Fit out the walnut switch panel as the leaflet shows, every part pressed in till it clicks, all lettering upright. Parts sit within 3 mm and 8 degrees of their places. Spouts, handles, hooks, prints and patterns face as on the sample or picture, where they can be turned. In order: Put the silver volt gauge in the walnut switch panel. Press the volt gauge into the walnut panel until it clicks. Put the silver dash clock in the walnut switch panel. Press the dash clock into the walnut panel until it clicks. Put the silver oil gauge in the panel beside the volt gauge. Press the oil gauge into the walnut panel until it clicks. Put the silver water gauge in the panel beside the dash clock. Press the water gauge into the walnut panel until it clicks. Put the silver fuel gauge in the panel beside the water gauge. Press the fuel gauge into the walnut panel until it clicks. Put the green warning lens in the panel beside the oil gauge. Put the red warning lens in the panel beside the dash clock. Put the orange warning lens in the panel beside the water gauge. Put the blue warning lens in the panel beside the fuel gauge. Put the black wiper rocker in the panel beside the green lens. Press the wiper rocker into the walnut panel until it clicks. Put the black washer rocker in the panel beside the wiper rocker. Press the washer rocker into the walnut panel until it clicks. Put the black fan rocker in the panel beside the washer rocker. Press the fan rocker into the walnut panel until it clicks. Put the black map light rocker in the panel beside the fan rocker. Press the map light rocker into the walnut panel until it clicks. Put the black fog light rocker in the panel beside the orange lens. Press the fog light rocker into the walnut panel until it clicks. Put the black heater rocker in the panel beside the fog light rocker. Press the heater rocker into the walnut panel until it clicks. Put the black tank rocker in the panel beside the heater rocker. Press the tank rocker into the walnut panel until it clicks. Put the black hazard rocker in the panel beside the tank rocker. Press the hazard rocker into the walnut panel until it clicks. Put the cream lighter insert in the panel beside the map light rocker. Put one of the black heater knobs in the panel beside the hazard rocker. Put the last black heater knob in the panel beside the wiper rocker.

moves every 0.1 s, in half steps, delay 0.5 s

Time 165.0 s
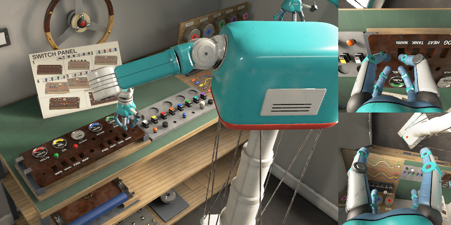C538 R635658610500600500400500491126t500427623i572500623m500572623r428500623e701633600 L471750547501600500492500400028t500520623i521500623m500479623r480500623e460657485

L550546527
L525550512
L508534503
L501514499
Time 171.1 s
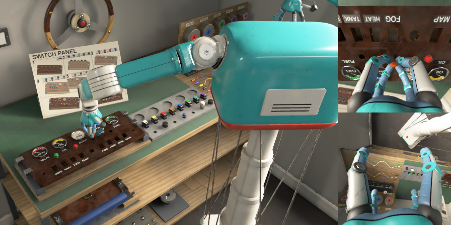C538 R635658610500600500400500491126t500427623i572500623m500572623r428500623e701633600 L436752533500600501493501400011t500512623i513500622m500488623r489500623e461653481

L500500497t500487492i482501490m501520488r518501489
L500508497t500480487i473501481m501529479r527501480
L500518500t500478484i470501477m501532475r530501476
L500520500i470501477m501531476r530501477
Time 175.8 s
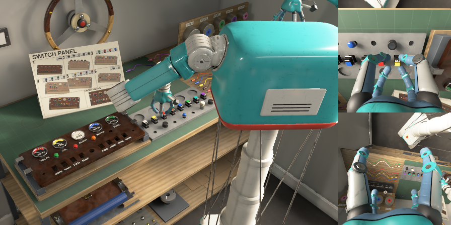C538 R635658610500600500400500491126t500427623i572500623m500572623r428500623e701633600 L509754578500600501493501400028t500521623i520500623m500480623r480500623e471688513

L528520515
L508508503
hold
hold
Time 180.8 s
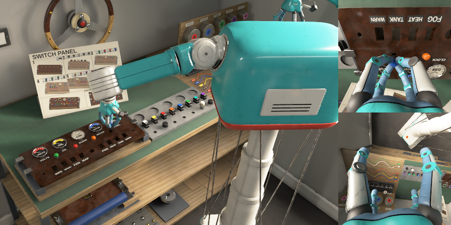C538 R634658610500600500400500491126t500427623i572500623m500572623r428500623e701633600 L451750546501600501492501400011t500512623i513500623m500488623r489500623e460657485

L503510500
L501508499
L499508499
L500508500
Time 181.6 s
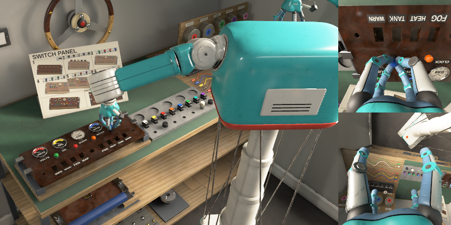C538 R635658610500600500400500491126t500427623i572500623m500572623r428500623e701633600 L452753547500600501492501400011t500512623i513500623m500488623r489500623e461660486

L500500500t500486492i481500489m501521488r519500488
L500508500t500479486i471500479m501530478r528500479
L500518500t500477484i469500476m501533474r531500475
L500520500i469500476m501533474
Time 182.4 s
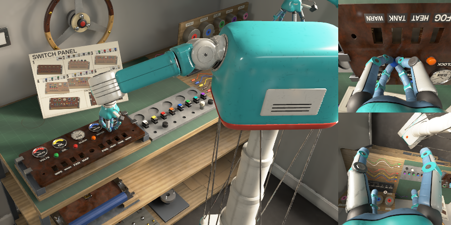C538 R635658610500600500400500491126t500427623i572500623m500572623r428500623e701633600 L452756547500600500492500400010t500512623i513500622m500488623r489500623e461662486

L500526500
L500516500
L500506500
L500504500499500499500
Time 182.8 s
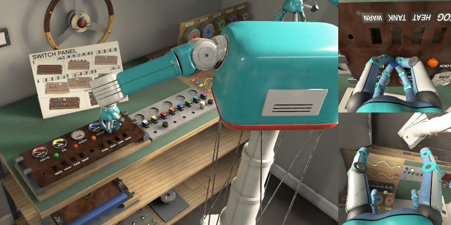C538 R635658610499600500400499491126t500427623i572500623m500572623r428500623e701633600 L452757546500600501492501400009t500512622i513500622m500489622r490500622e462663487

hold
hold
L500498500
L500494500
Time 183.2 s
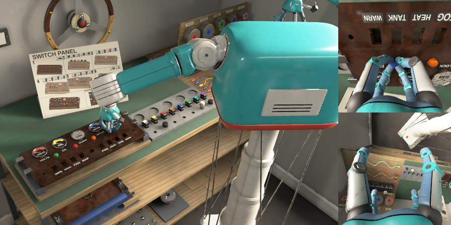C538 R635658610499600500400499491126t500427623i572500623m500572623r428500623e701633600 L452757546500600501492501400009t500512622i513500622m500489622r490500622e462663487

L500494500
hold
hold
Lt500488493i483500490m500518489r517500489
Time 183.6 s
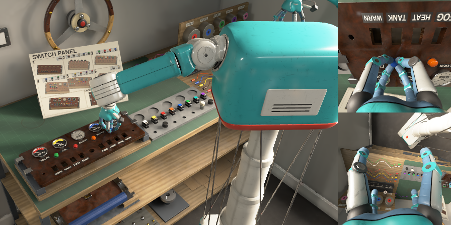C538 R635658610499600500400499491126t500427623i572500623m500572623r428500623e701633600 L452757546500600501492501400010t500512622i513500622m500489623r490500622e462663487

L500496500t500501500i499500500m500501500r501500500
L500498500t500501500i501500500m500499500r499500500
L501494501t500502500i502500500m500498500r498500500
L507476504t500503499i503500499m500497499r497500499
L519460512500502500500t500507499i508500499m500491499r491500499
L544466532500510500500t500509500i508500500m500490500r489500500
L568480551500518500500
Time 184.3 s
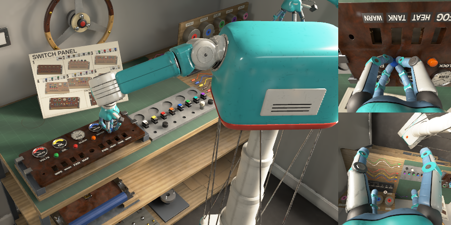C538 R635658610500600500400500491126t500427623i572500623m500572623r428500623e701633600 L452757546500600500492500400013t500514623i514500623m500488623r488500623e461663487

L580492562500524500500t500503501m500495501r495500501
L582498563500524500500i502500501
L582500563500524500500
L582500560500524500500
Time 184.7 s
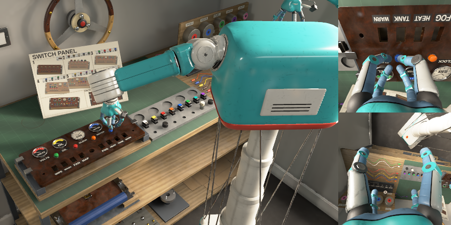C538 R635658610500600500400500491126t500427623i572500623m500572623r428500623e701633600 L455751549500600501490501400024t500519622i519500622m500482622r483500622e461660487

L580502562500524500500
L580504562500524500500
L579508560500524500500
L580510562500524500500
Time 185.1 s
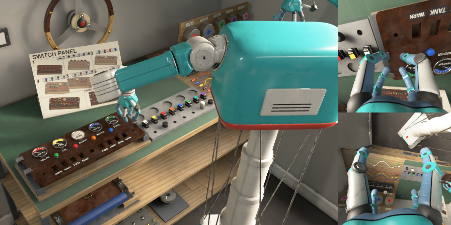C538 R634658610500600500400500491126t500427623i572500623m500572623r428500623e701633600 L472750563500600500473500404035t500524623i524500623m500476623r476500623e460666495

L580510562500522500500
L580510562501524501500
L580512562501524501500
L580512562501524499500
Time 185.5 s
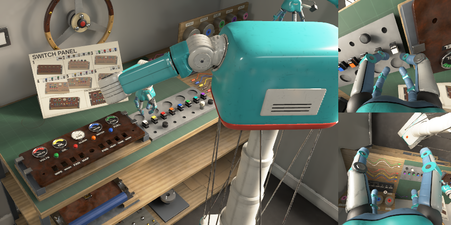C538 R635658610500600500400500491126t500427623i572500623m500572623r428500623e701633600 L490751577500600500456500410035t500524623i524500623m500476623r476500623e464677509

L579512560501522499500
L576512557500522500500
L565518548500520500500
L549522537500514500500
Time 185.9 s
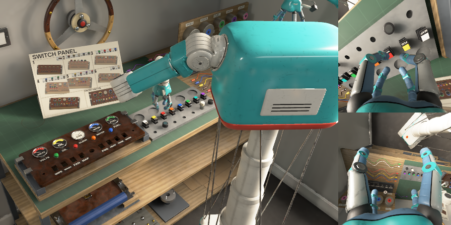C538 R635658610500600500400500491126t500427623i572500623m500572623r428500623e701633600 L508754591499600500440500420035t500524623i524500623m500476623r476500623e472687526

L526516519
L508506506501502499500
hold
L499498496
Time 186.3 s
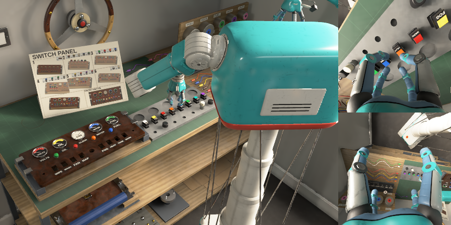C538 R635658610500600500400500491126t500427623i572500623m500572623r428500623e701633600 L525758604500600500427500431035t500524623i524500623m500476623r476500623e484693542

hold
hold
L500510500
L501522501
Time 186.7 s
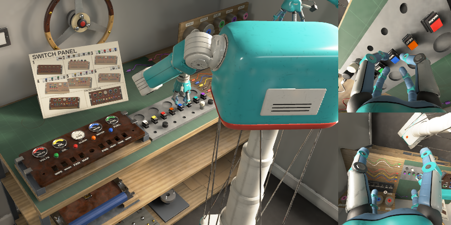C538 R635658611500600500400500491126t500427623i572500623m500572623r428500623e701633600 L530761608500600500424500435035t500524623i524500623m500476623r476500623e491694548

L504524502
L503520500
L499512499500500503500
hold
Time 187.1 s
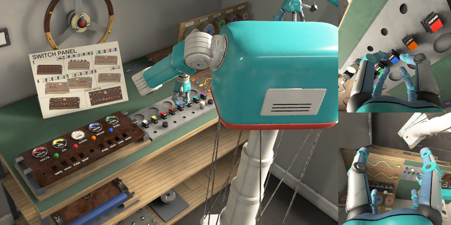C538 R635658611500600500400500491126t500427623i572500623m500572623r428500623e701633600 L530761608500600500424500435035t500524623i524500623m500476623r476500623e491695548

hold
L501496499
hold
hold
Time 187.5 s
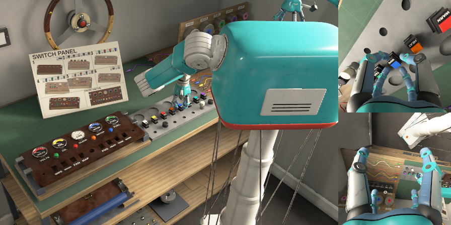C538 R635658611500600500400500491126t500427623i572500623m500572623r428500623e701633600 L530767608500600500424500435035t500524623i524500623m500476623r476500623e493696548

L501498499t500494500i495500500m500505500r505500500
hold
L501498499t500494500i494500500m500506500r505500500
Lt500494500i494500500m500506500r505500500
Lt500494500i494500500m500506500r501500500
Lt500494499i499500499m500506499
Lt500498500m500506500
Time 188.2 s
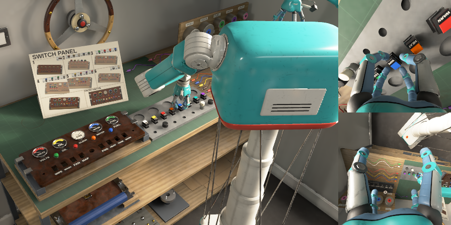C538 R635658610500600500400500491126t500427623i572500623m500572623r428500623e701633600 L530767608499600500424499435033t500523624i523500623m500477623r477500623e493696548

Lt500496498i493500497m500504498r506500498
Lt500491495i484500494m500512494r514500494
Lt500486492i478500489m500518489r520500490
L499490499m500518489
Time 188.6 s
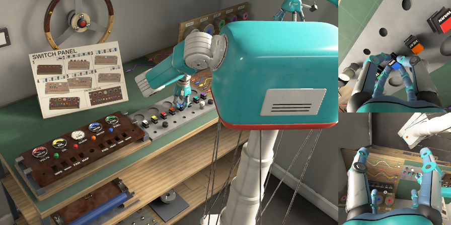C538 R635658610500600500400500491126t500427623i572500623m500572623r428500623e701633600 L531767608499600500424499435018t500515624i519500624m500484624r480500624e493696548

L499478499t500489494i482500491m500515491r516500492
L497456497i483500492m500515492
L489440488
L468438467
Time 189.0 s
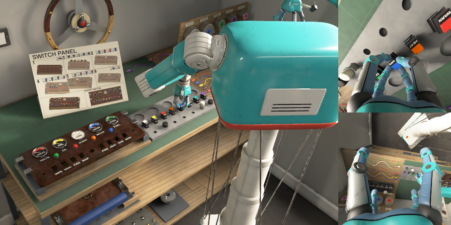C538 R635658610500600500400500491126t500427623i572500623m500572623r428500623e701633600 L531767608499600500424499435014t500513623i518500624m500486623r481500623e493696548

L446444446
L433460432i481500491m500516491r517500492
L426476424i482500492m500515492r516500492
L423484424
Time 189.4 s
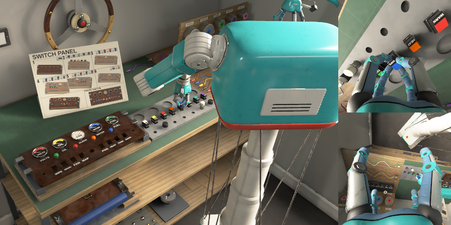C538 R635658611500600500400500491126t500427623i572500623m500572623r428500623e701633600 L530762608499600500424499435013t500513623i518500623m500486623r481500623e492695548

L423484424
L424484426
L424486426
L424488426
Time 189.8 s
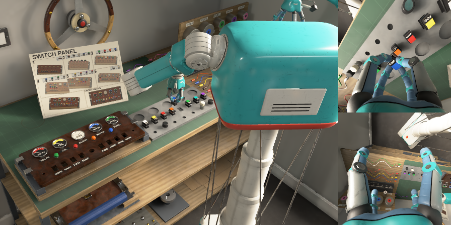C538 R635658611500600500400500491126t500427623i572500623m500572623r428500623e701633600 L520751598499600500424499435013t500513623i518500623m500486623r481500623e479689538

L424488423
L423490424
L423494424e482424437
L423496424
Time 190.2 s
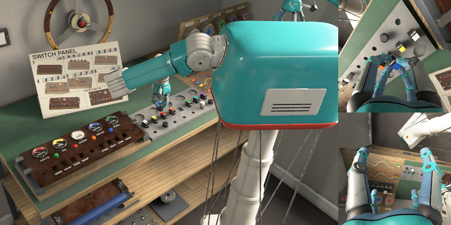C538 R635658610500600500400500491126t500427623i572500623m500572623r428500623e701633600 L502748581499600500424499435013t500513623i517500624m500486623r481500623e466679520

L423498424
L421498426
L423498424
L423498424
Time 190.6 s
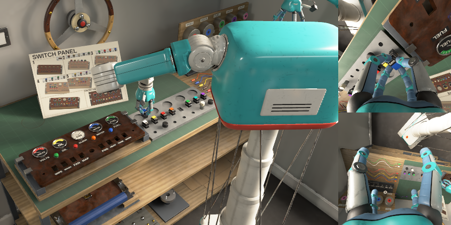C538 R635658610500600500400500491126t500427623i572500623m500572623r428500623e701633600 L486746565499600501424499435013t500513623i517500624m500486623r481500623e458663504

L423498424
L421498426
L421498426
L423498424e505482487
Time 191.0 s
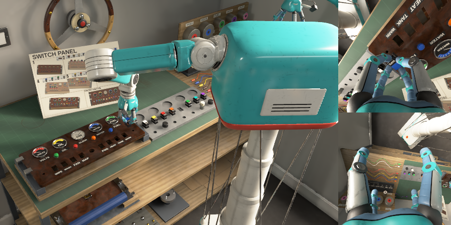C538 R635658610500600500400500491126t500427623i572500623m500572623r428500623e701633600 L468746549499600501424499435013t500513623i517500624m500486623r481500623e456645495

L423498424
L423498424
L421498426
L423498427
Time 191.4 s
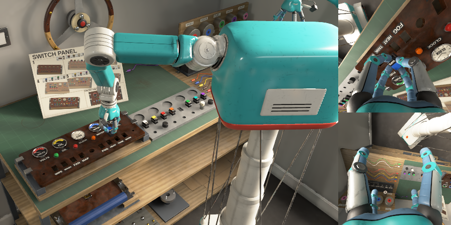C538 R635658610500600500400500491126t500427623i572500623m500572623r428500623e701633600 L451746532498600501424499435013t500513623i517500624m500486623r481500623e457630495

L421498426
L420500427
L424504431
L438514443
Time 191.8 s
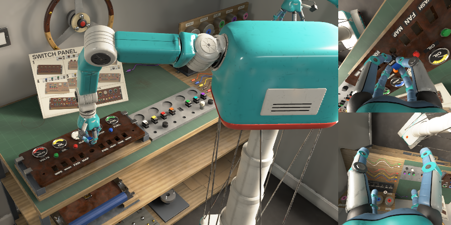C538 R635658610500600500400500491126t500427623i572500623m500572623r428500623e701633600 L434745516498600501424499435013t500513623i517500624m500486623r481500623e458629488

L456522459
L477518478
L493508493
hold
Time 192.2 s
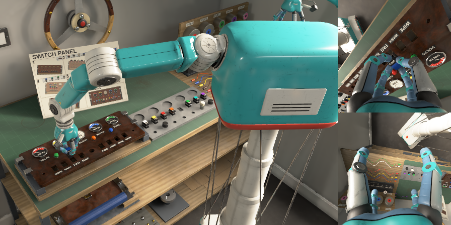C538 R635658610500600500400500491126t500427623i572500623m500572623r428500623e701633600 L416745499499600501424499435013t500513623i517500624m500486623r481500623e461639476

hold
hold
L500502497
L500506497499498499500
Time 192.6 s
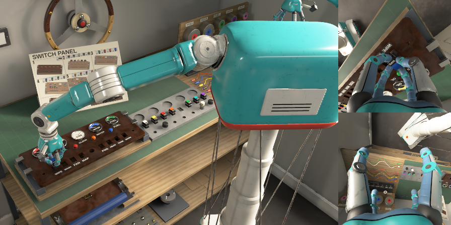C538 R634658610500600500400500491126t500427623i572500623m500572623r428500623e701633600 L407750490499600501424500435013t500513623i517500624m500486623r481500623e463652475

L501508499
L500508500
L500510500
L500512500
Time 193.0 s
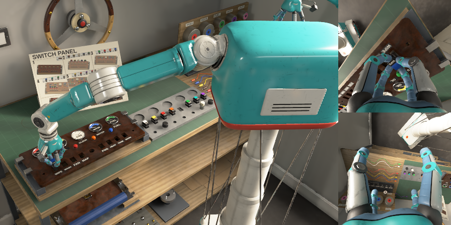C538 R635658610500600500400500491126t500427623i572500623m500572623r428500623e701633600 L407750490499600500424499435013t500513623i517500624m500486623r481500623e463652475

L500516500
L499516499
L500510500
hold
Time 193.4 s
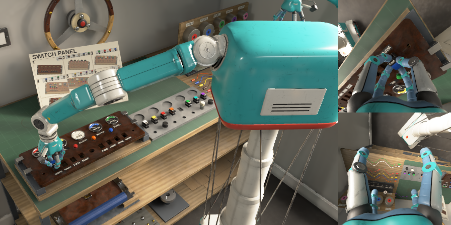C538 R635658610500600500400500491126t500427623i572500623m500572623r428500623e701633600 L407752489499600500425499434013t500513623i518500624m500486623r481500623e463654476

Li482501491m500516491r517501492
Li482501491r518501491
Lt500491496i485501494m500513493r514501494
L500498500t500497499i495500498m500505498r505500498
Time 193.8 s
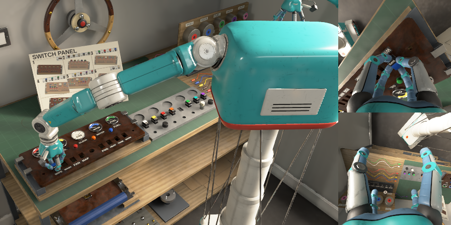C538 R635658610500600500400500491126t500427623i572500623m500572623r428500623e701633600 L407756489500600500425499434013t500513623i518500624m500486623r481500623e464658477

Lt500501500i501500500m500499500r499500500
Lt500502500i502500500m500498500r498500500
Lt500503500i503500500m500497500r497500500
Lt500504500i504500500m500496500r496500500
L500494500t500513500i511500500m500488500r489500500
L499484501t500515500i511500500m500485500r488500500
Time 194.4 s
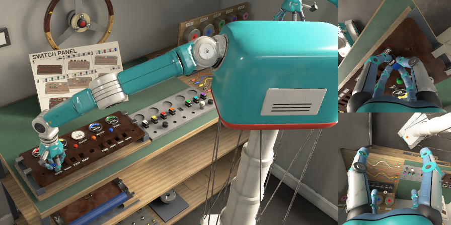C538 R635658610500600500400500491126t500427623i572500623m500572623r428500623e701633600 L407756489499600500425499434014t500513624i518500624m500486623r481500623e464658477

L500476503i508500499r492500499
L507478507503500494500m500493500r497500500
L515482513507500490500
L522488518510500488500e499490499
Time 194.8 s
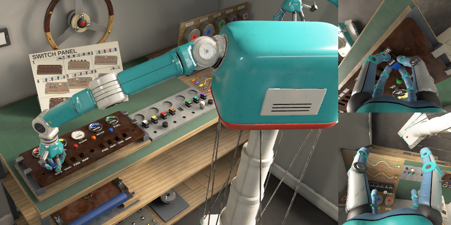C538 R635658610500600500400500491126t500427623i572500623m500572623r428500623e701633600 L407756489499600500425499434021t500517624i521500624m500483623r478500623e464659477

L525494520513500485500
L519504515509500489500
L510514507504500496500
L501520501501500499500
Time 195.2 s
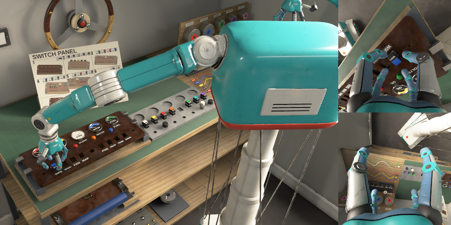C538 R635658610500600500400500491126t500427623i572500623m500572623r428500623e701633600 L407752491501600501425501434049t500531624i531500623m500469623r468500623e463655476

L501526501t500501500
L504532502
L506538503t500505502
hold
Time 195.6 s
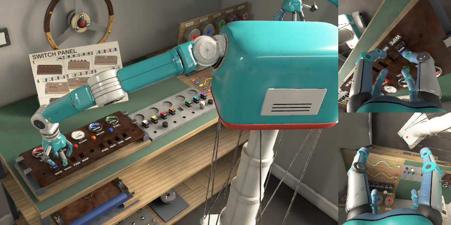C538 R635658610500600500400500491126t500427623i572500623m500572623r428500623e701633600 L412752495510599508426513435050t500532624i532500623m500468623r468500623e463655476

Lt500510505
L494502500500500500500t500512506
Lt500513507
Lt500514506
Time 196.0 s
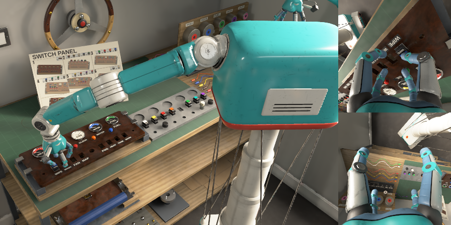C538 R635658610499600500400499491126t500427623i572500623m500572623r428500623e701633600 L411753494508599507426511434045t500527620i532500623m500468623r468500623e463658478

Lt500514505
Lt500514504
L499510499502500496500t500514503
L500508497
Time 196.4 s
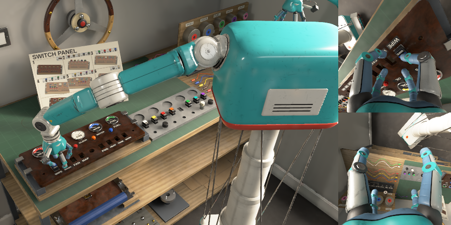C538 R635658610499600500400499491126t500427623i572500623m500572623r428500623e701633600 L410753494506600506425508434047t500528622i532500623m500468623r468500623e463657477

L501506499t500515502
L500506497
L500504497
L502502496t500513501
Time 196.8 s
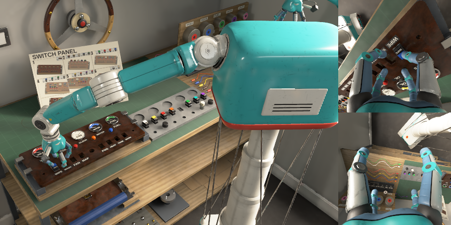C538 R635658610499600500400499491126t500427623i572500623m500572623r428500623e701633600 L410753494506600506425509434048t500529623i532500623m500468623r468500623e463657477

L500500494
L499498499t500496499
L504494502503500497500t500489499i495500500m500506500r506500500
L511490503506502494500t500487499
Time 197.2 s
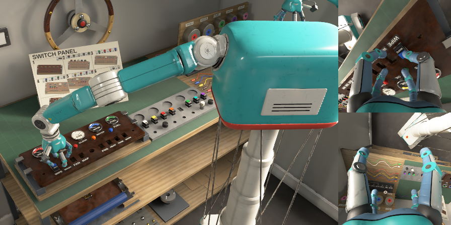C538 R635658610499600500400499491126t500427623i572500623m500572623r428500623e701633600 L411753494508600506426510434051t500532624i532500623m500468623r468500623e463657477

L518486510506502494500t500486499i495500500m500506500r506500500
L529478522t500496498i498500499m500503499r503500499
L546476539500500500500t500492497i488500496m500513496r513500496
L566486558497500500500t500497500i498500500m500502500r502500500
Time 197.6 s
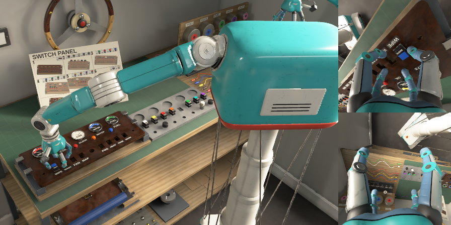C538 R634658610500600500400500491126t500427623i572500623m500572623r428500623e701633600 L411753494508599507426510434061t500543625i532500623m500468623r468500623e463656477

L577496570t500492498i491500497m500510496r510500496e487444518
L580500570499500501500t500484494i481500491m500520490r520500490e484452529
L582500572t500501501i503500502m500495502r496500502e486458535
L582498572499498501500e483462549
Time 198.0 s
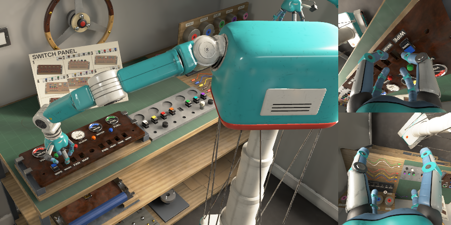C538 R634658610500600500400500491126t500427623i572500623m500572623r428500623e701633600 L415750497511599510425515435040t500527623i527500623m500474623r474500623e463653474

L580498570
L579498571499500501500
L577498573499500501500m500498500r497500500
L577498573499500501500
